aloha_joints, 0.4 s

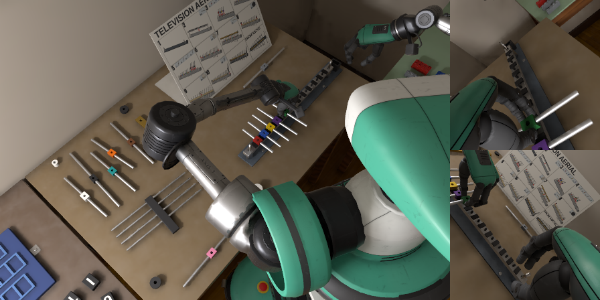R joints 94 76 -90 103 110 -51 -32, 506 -270 987, 5 7 -100, 62 78 8, 24, tips 15 28 124, 24 67 125, 6 66 125, -10 40 66, -21 39 60. L joints 102 29 -117 101 78 -28 20, 476 -36 878, 1 -3 -100, -50 87 -3, 13, tips 15 -32 124, 24 -60 125, 6 -60 126, -10 -43 56, -22 -42 51. Torso joints 270. Base. Camera -100 360 1835, 46 -16 -87, -33 -95 0
[1.772, 0.503, -2.036, 1.758, 1.353, -0.491, 0.347, 0.13, 0.015, -0.032, 0.124, 0.024, -0.060, 0.125, 0.006, -0.060, 0.126, -0.010, -0.043, 0.056, -0.022, -0.042, 0.051, 1.634, 1.325, -1.578, 1.798, 1.919, -0.886, -0.560, 0.25, 0.015, 0.028, 0.124, 0.024, 0.067, 0.125, 0.006, 0.066, 0.125, -0.010, 0.040, 0.066, -0.021, 0.039, 0.060, 0.270, 0.000, 0.000, 0.000]

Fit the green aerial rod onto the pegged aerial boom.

[1.748, 0.499, -2.047, 1.740, 1.341, -0.473, 0.314, 0.00, 0.017, -0.049, 0.119, 0.023, -0.052, 0.122, 0.005, -0.051, 0.122, -0.010, -0.044, 0.056, -0.021, -0.041, 0.052, 1.633, 1.324, -1.578, 1.796, 1.920, -0.886, -0.562, 0.24, 0.015, 0.029, 0.124, 0.024, 0.067, 0.125, 0.006, 0.066, 0.125, -0.010, 0.040, 0.066, -0.021, 0.039, 0.060, 0.270, 0.000, 0.000, 0.000]
